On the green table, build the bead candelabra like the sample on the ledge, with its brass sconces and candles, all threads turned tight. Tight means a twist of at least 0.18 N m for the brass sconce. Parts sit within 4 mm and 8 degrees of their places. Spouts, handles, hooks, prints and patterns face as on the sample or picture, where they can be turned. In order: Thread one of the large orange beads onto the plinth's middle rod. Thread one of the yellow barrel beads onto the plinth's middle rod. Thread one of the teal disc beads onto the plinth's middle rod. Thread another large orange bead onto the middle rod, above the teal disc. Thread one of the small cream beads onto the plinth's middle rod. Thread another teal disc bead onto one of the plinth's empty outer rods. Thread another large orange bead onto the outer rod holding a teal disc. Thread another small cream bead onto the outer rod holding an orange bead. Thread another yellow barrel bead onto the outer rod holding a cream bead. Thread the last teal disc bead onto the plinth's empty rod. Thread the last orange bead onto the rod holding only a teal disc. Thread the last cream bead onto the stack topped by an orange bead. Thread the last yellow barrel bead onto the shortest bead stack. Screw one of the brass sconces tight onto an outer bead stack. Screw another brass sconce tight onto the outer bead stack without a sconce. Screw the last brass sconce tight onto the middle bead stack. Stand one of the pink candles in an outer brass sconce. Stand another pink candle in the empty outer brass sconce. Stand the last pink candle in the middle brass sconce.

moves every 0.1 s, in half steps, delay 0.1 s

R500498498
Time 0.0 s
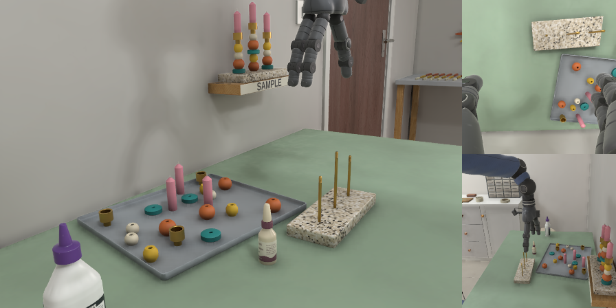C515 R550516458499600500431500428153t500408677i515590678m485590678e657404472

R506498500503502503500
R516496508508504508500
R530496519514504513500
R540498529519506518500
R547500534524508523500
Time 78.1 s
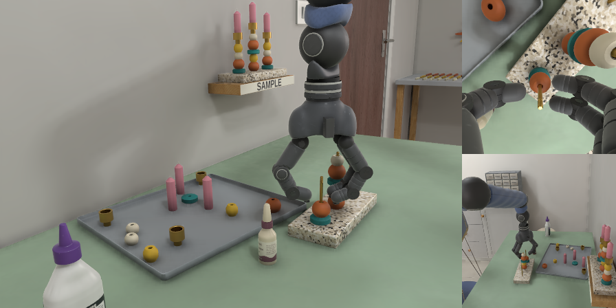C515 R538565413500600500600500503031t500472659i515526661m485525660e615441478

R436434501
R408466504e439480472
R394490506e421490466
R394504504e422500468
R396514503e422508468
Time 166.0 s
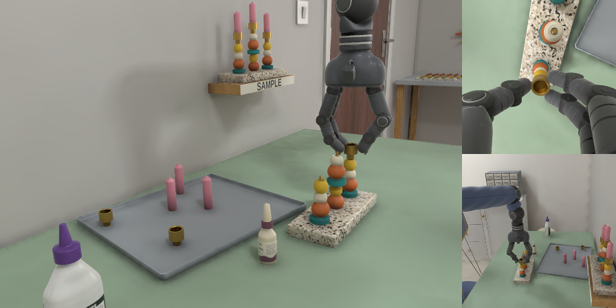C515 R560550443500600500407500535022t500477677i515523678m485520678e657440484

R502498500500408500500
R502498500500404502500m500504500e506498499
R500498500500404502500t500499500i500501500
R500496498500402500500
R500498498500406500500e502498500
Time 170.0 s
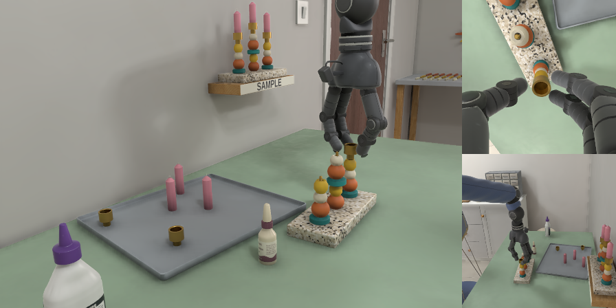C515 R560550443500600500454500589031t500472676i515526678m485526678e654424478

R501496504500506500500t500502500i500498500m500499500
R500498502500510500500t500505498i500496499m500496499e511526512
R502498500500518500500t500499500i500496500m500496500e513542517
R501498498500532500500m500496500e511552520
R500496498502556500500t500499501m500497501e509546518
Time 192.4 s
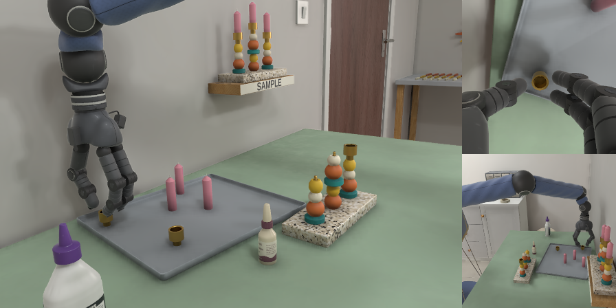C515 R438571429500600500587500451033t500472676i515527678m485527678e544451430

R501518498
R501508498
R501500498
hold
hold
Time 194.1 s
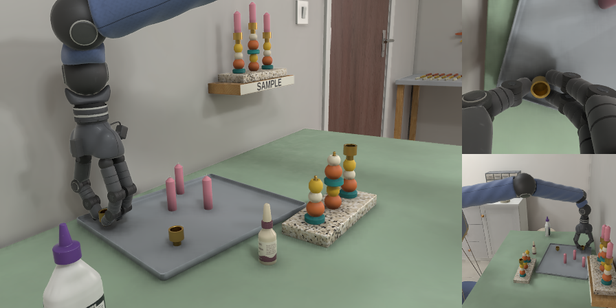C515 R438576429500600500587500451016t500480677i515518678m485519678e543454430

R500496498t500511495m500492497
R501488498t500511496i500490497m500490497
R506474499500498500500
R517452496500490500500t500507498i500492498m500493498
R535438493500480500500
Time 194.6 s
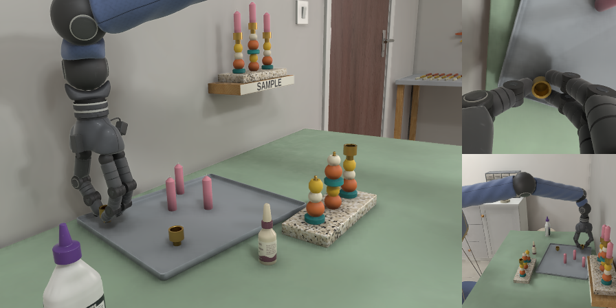C515 R438572429500600500588500453015t500481676i515518678m485518678e544453431

R566436490500462500500t500509497i500492497
R589444486500446500500t500511496m500492497
R601452483500440500500t500512495i500491496m500491497e575450560
R605458482500438498500e574464558
R605462482497438497500e572464550
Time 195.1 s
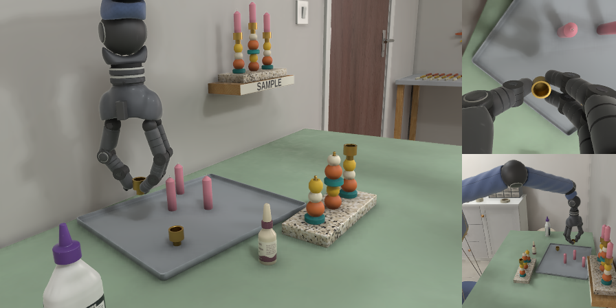C515 R459558426499600501600502493015t500481676i515517678m485518678e560436443

R605464482497436497500e572456542
R605464482500436498500
R609468481500436498500e576482547
R607470482500436498500e576498549
R607472484499436496500e576488541
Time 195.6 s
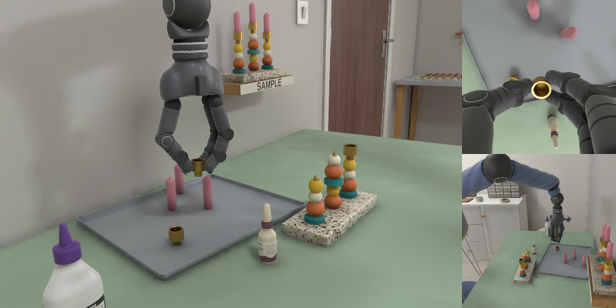C515 R490549421498600501583501556015t500481676i515518678m485518678e587425459

R607472482499436496500e574478531
R607472482499436496500e575476529
R607476482499434496500e577480526
R609478483500434498500e579484526
R607480482500436498500e579488526
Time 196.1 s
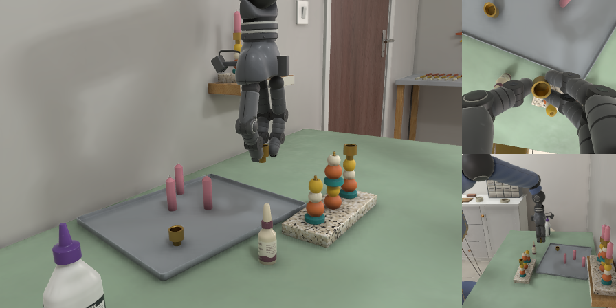C515 R516543417499600501541500591015t500481676i515518678m485518678e604419465

R599484484497440497500e571494521
R577496487499454496500e554502518
R553502491500468498500e536506514
R525502494500484498500
hold
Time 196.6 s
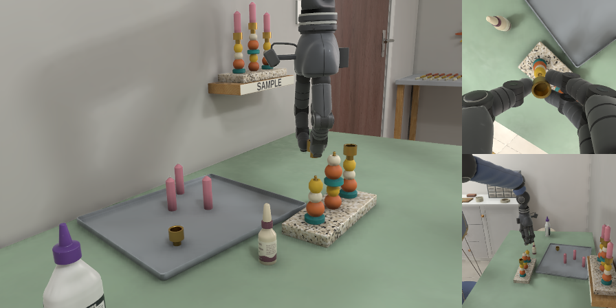C515 R536541414499600500499500600015t500481676i515518678m485518678e621417470

hold
R501498498500500498500
hold
R501502498
R500518498
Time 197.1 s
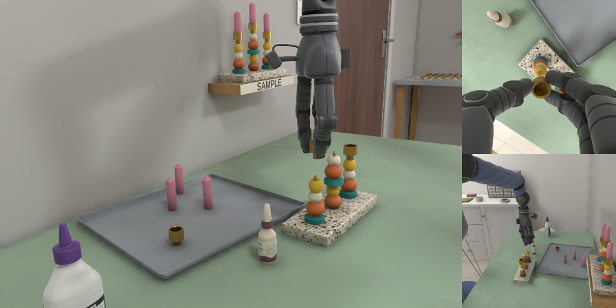C515 R537542414500600500499500600015t500481676i515518678m485518678e621417470

R500532498
R500534498e490542517
R500528498e493552522
R500518500e496538516
R501510498
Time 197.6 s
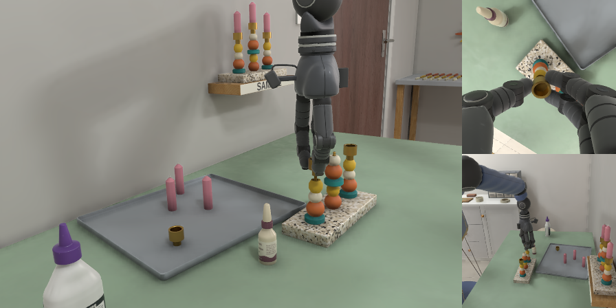C515 R536550414500600499499501600015t500481676i515518678m485518678e618425473

hold
hold
hold
R501498498500514500500
R500496498500534500500
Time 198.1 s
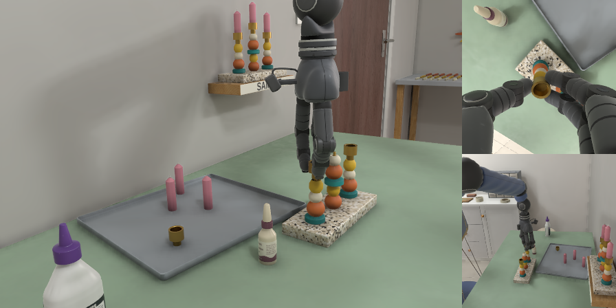C515 R536551414500600500500500600015t500481676i515517678m485518678e618426474

R500496498500562500500
R500496498502584500500e503510505
R500496498502594500500
R500496498500596500500e503512505
R500496498500598500500
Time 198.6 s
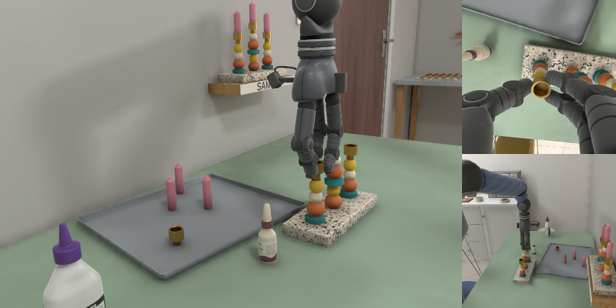C515 R536551414500600500570500571015t500481676i515517678m485518678e618429475

R500496500500598500500e503512505
R500496500502598500500
R502496500502598500500
R501496498502596500500e506510507
R501496498500596500500
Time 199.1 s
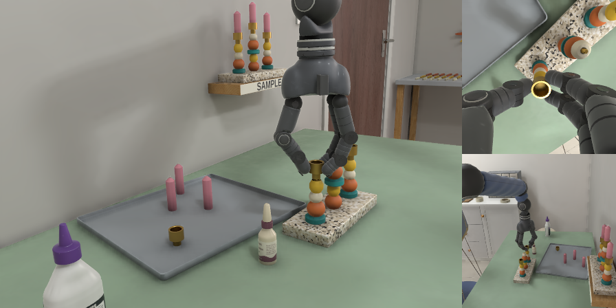C515 R536551415500600500600500497015t500481676i515517678m485518678e618431476

R501496498500598500500e503512503
R502496500502596500500
R502496500502596500500e503510505
R501496498500596500500
R501496498500596500500e503512503
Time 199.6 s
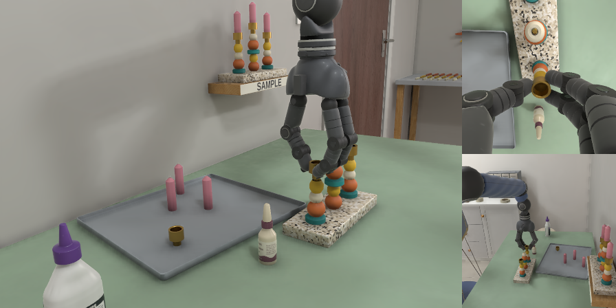C515 R536551415500600500559500419015t500481676i515517678m485518678e619433477

R501496498502596500500
R501496498502596500500e501510504
R501496498500598500500
R501496498500598500500e503512503
R503496497502598500500
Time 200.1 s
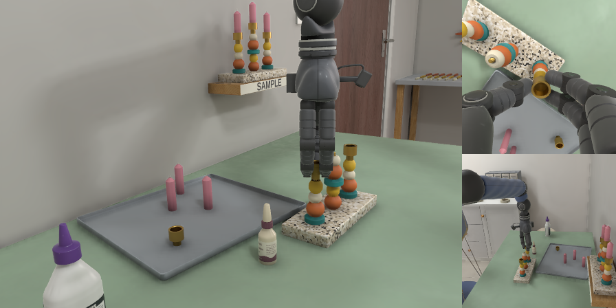C515 R537551415500600500473500404015t500481676i515517678m485518678e619436478

R503496497502596500500e500508502
R501496498500596500500
R501496498500598500500e503510503
R501496498500598500500
R501496496502598500500e499508502
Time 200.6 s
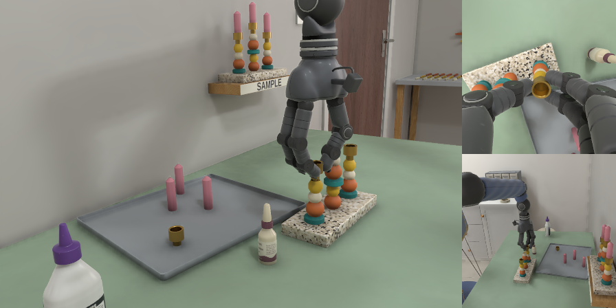C515 R537551415500600500408500462015t500481676i515517678m485518678e619438478

R501496496501598498500
R501494496500580500500e501496498
R501492498500556500500e504478493
R501490498500532500500e504472491
R500490498500512500500
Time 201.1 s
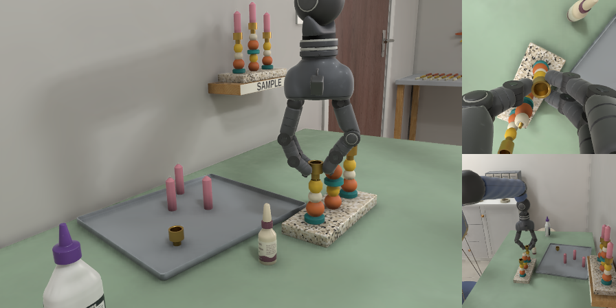C515 R537551414500600500405500532015t500481676i515517678m485518678e619436478

hold
hold
Rt500511496i500492498
R501492496500498500500t500505498i500496499m500496498
R501492498500494500500t500499500i500500499m500501500
R501490498500482500500t500498500i500502500m500502500
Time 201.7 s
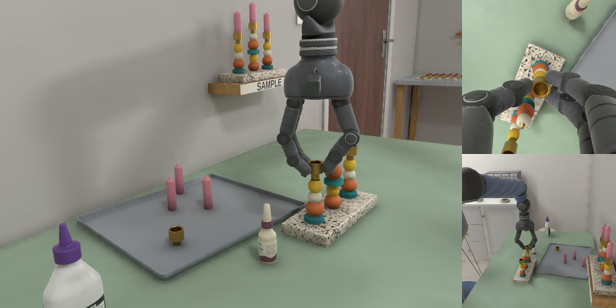C515 R537551414500600500406500533016t500480677i515518678m485519678e619434477

R500488500500468500500t500497500i500503500m500503500
R500490500500442500500t500497500i500504500m500504500
R500496500500418500500t500494500i500506500m500506500e502498500
R500498500500406500500e504492499
R500498500500404500500i500504500
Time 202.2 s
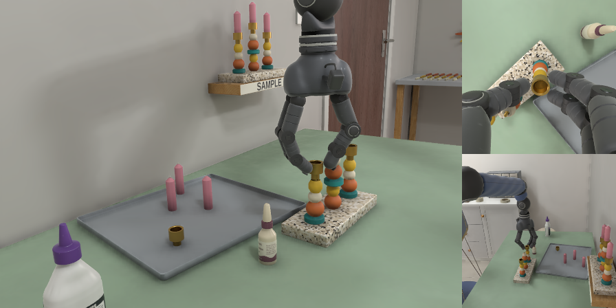C515 R537549415500600500402500482027t500475677i515523678m485524678e619433477

R500498500500404500500e504496501
R500498500500402500500
R500496498500404500500e504494501
R500498498500404500500
R500496498500404500500e501492498
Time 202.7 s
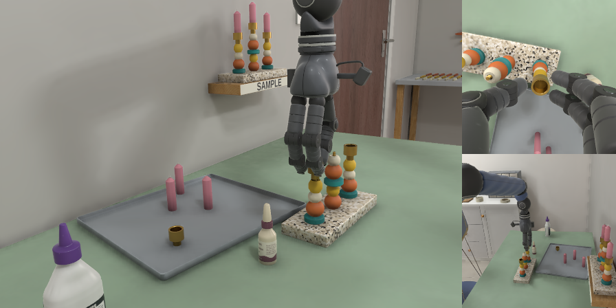C515 R536549415500600500462500408032t500472677i515526678m485526678e619431476

R500498498500404500500
R500496498498404500500e504494499
R499498496498404500500
R499496496500402502500e501494498
R501498496500402502500
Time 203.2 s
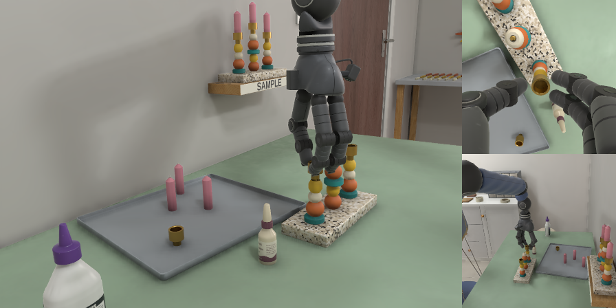C515 R536549415500600500549500413032t500472677i515526678m485526678e619428475

R501496496500404500500e501492498
R500496498500404500500
R499496496500402500500e501490498
R501498496500404500500
R501498496500404500500e502494500
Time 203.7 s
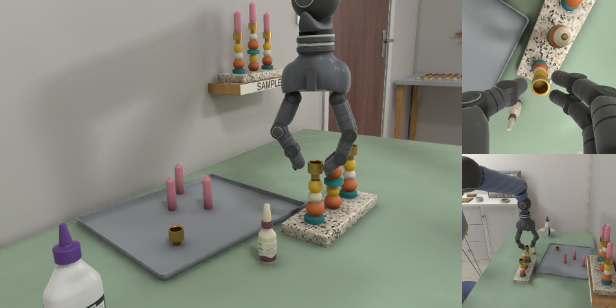C515 R536549415500600500597500476032t500472677i515526678m485526678e619426473

R501498498498404500500
R501496498498404500500e503494497
R501496496500404500500
R501496496500404502500e499492496
R501498496500404500500
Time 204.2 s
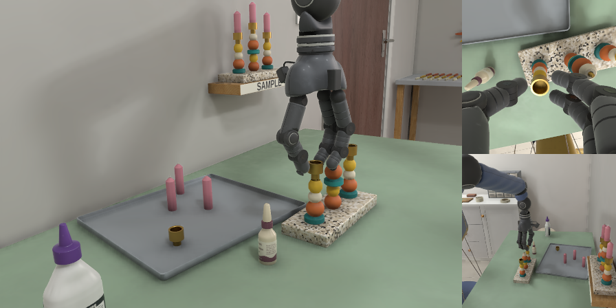C515 R536549414500600500579500561032t500472677i515526678m485526678e618423472

R503498497500404500500e501494498
R503498497498402500500
R503496497498402500500e506492499
R501496498500404500500
R501496498500404500500e501492496
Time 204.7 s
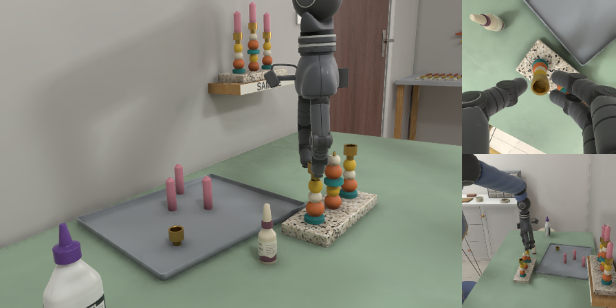C515 R536549414500600500491500600032t500472677i515526678m485526678e618419470

R502498500500412500500
R502496500500440500500
R501496498500470500500e505514511
R501498498500484500500
R501500498500486500500
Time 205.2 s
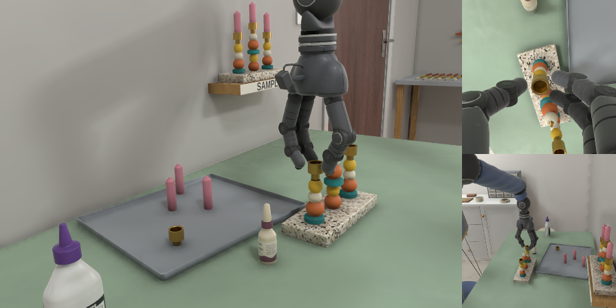C515 R537549414500600500446500584032t500472677i515526678m485526678e618419470

R500498498500486500500
R501496498500486500500
R501496496500486500500e504492499
R498500492500486500500e489440466
R501498496500486500500e483392432
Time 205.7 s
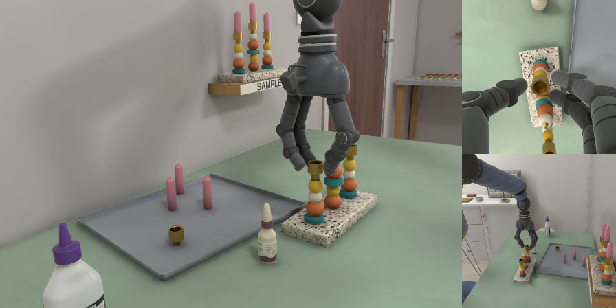C515 R536550414501600500434501575032t500472677i515526678m485526678e617414467

R502492501500490500500e491410440
Re504462476
hold
hold
R500496498500504502500t500502500i500498500m500498500e503514512
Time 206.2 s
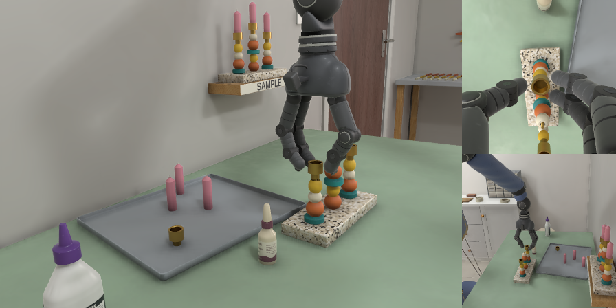C515 R537549414501600500431501572032t500472677i515526678m485526678e616402459

R499496496502506501500t500505500i500495500m500495500e504522517
R499498496500508500500t500505500e503528520
R501500498500510500500t500505500i500495500m500495500e505530521
R500498498500518500500t500505500i500495500m500494500e507538527
R500498498502532500500t500502500i500495500e507554535
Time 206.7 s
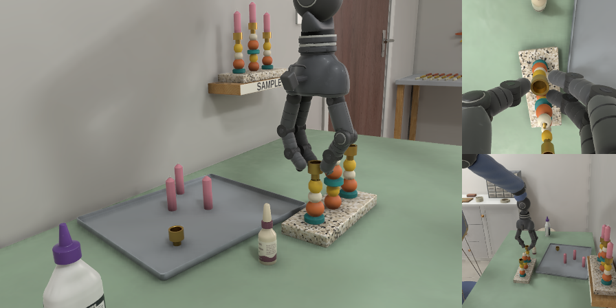C515 R536549414500600500436500577021t500477677i515521678m485521678e617406462

R499498496502558500500t500503499i500499499m500499499e509586551
R499498496500582500500t500505497i500498498m500498498e508590549
R500498498500594500500
R500496498502594500500t500506498i500496499m500496499
R499496496502594500500
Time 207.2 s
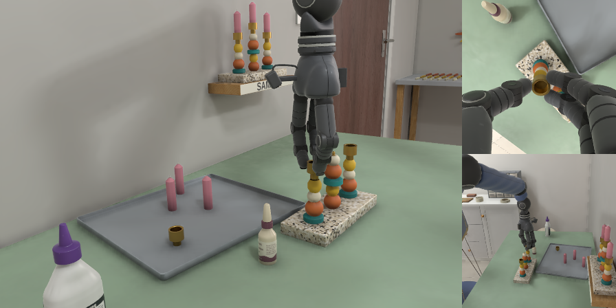C515 R536549414500600500498500600017t500480676i515519677m485519677e619423472

R500496498502594500500e501512506
R500496498500596500500
R500496498500596500500e503510505
R500498500500596500500
R502496500502596500500
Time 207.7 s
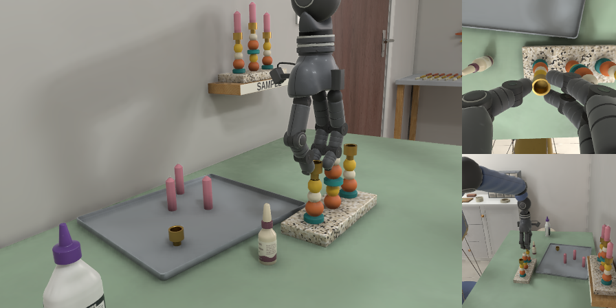C515 R536549414500600500576500565016t500480676i515519678m485518678e618426473

R502496500502596500500e501512506
R500496498500596500500
R500496498500594500500e503512505
R502498500502594500500
R501496498502592500500e502498500
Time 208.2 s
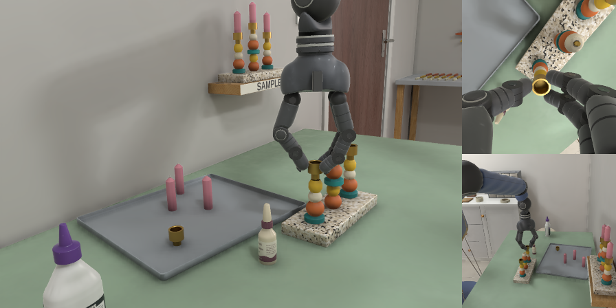C515 R536549415500600500598500481016t500480676i515519678m485518678e619429475

R501496498500592500500e503492497
R501496498500594500500
R504496499500594500500e505512505
R504496499502594500500
R503496497502596500500
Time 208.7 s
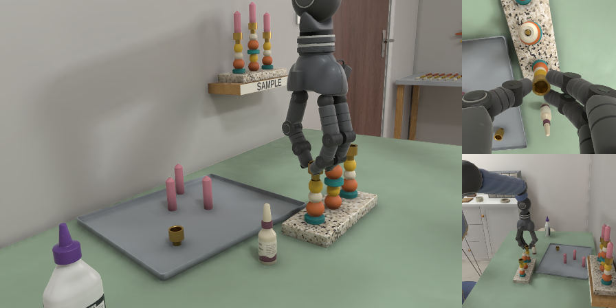C515 R536549415500600500548500413016t500480676i515519678m485518678e619429475

R501496498500596500500e506512507
R501496498500596500500
R501496498500596500500e505508505
R501496498500594500500
R501496498502596500500
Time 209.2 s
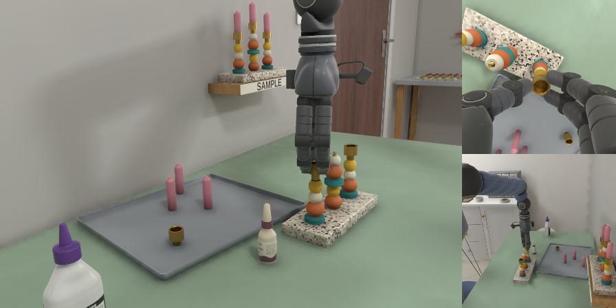C515 R537549415500600500454500411016t500480676i515519678m485518678e620431476

R503496497502596500500e501512504
R503496495500596500500
R501496496500594500500e503510505
R501496496500596500500
R501496496500594500500e501510504
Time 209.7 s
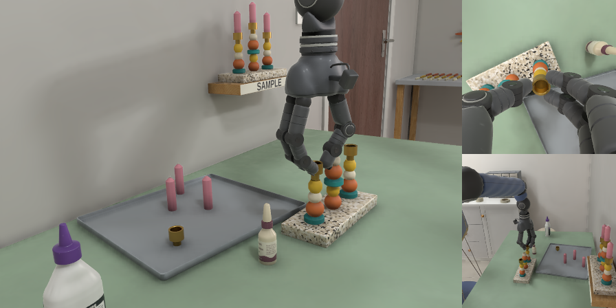C515 R537549415500600500404500472016t500480676i515519678m485518678e620433477

R501496496500584500500
R501496496500572500500
R501496498500542500500
hold
hold
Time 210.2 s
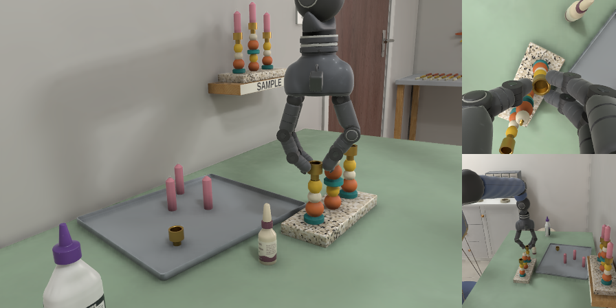C515 R537549414500600500405500531016t500480676i515519678m485518678e620435478

R501496498500498500500t500504499i500497499m500498499
R500496498500494500500t500501500i500499500m500499500e501496498
R500496498500482500500t500499500i500501500m500501500
R500496498500468500500t500498500i500502500m500502500
R500498498500442500500t500497500i500504500m500504500
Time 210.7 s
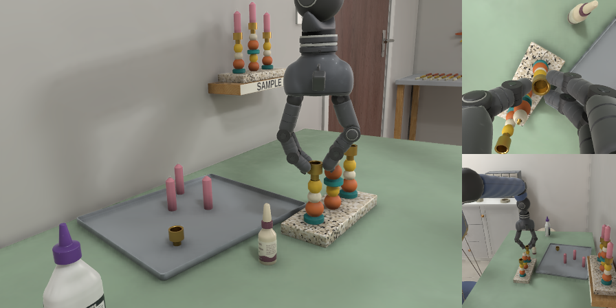C515 R537549414500600500402500518019t500478677i515520678m485519678e620435477

R500498500500416500500t500496500i500505500m500505500e500496498
R500498500500406500500t500495500i500505500m500507500
R500496498500404500500i500504500m500505500e502494500
R500496498500404500500
R500496500500404502500e503494497
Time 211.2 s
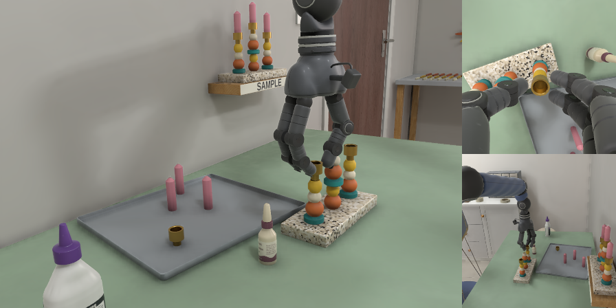C515 R536549415500600500416500446030t500473677i515525678m485526678e619433477

R500498500500404502500
R500496498500406500500e502496500
R500498498500404500500
R500498498500404500500e500496498
R500498498500406500500
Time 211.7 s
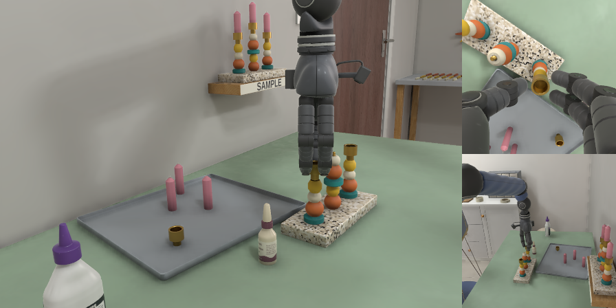C515 R536549415500600500500500400031t500473677i515526678m485526678e619431476

R499496496500404500500e499490496
R499496496498404500500
R499496496498404500500e501492498
R501498498500404500500
R499498496500404500500e497494497
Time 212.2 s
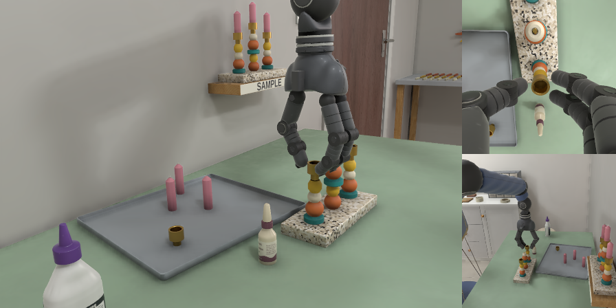C515 R536549415500600499572499431031t500473677i515526678m485526678e619428475

R499498496500404500500
R501496496500404502500e503492497
R501496496499406502500
R501496496498404500500e501494498
R501498498500404500500
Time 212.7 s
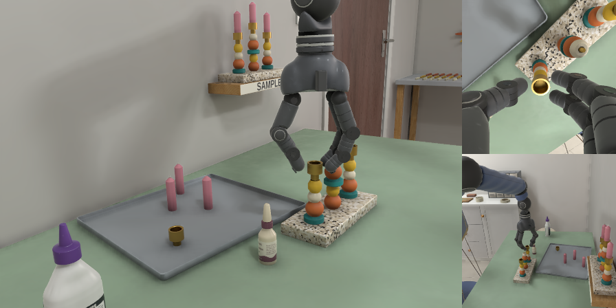C515 R536549414500600500598500522031t500473677i515526678m485526678e618425473

R501496496500404500500e499492496
R503498495500404500500
R503496497500402500500e501492498
R501496498498404500500
R501496498498404500500e503492497
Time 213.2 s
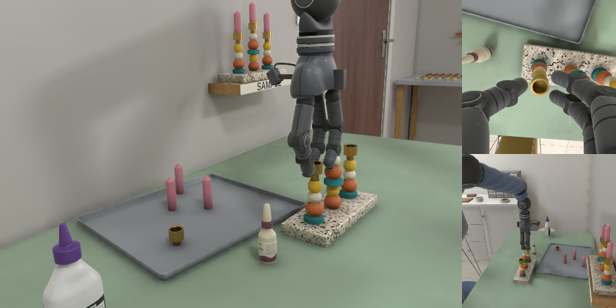C515 R536549414500600500551500586031t500473677i515526678m485526678e618423472

R503498497500406502500
R503498497500404502500e503492497
R501498498500404500500
R502496500500412500500
R502496500500442500500
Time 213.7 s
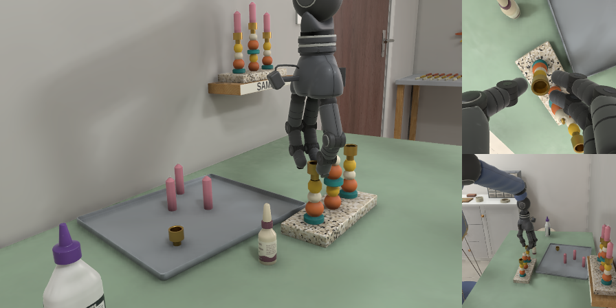C515 R536549414500600500458500591031t500473677i515526678m485526678e618420470

R501496498500472500500
R501498498500484500500e502514508
R501498498500488500500
R501498498500488500500
R500496498500486500500
